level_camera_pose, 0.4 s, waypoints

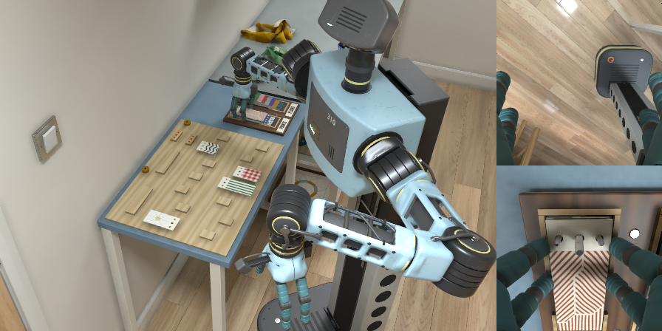R 0 1256 1688, 0 100 1, 35 -1 94, 46, tips 18 -31 131, 19 31 131, -19 31 131, -19 -31 131. L 77 892 633, 0 100 0, -35 0 94, 112, tips 19 66 131, 19 -66 131, -19 -66 131, -19 66 131. Base. Camera 1288, 1 67 74, 100 -2 0
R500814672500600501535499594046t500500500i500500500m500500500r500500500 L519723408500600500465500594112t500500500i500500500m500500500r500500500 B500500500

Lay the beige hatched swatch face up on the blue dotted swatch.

R500814672500600501535499594059t500494500i500507500m500507500r500494500
